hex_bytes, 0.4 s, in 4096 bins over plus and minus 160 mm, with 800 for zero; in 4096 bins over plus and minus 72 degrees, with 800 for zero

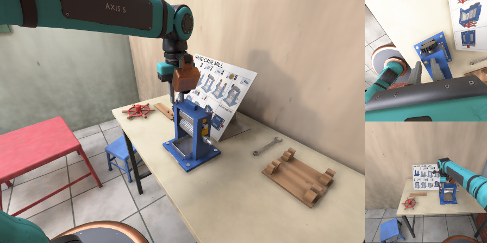R -22 245 524, 0 100 0, 93 0 37, 24. Camera 448, -1 54 84, 100 1 0

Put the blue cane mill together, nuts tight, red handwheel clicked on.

8197F96C67DD8256A3C1A
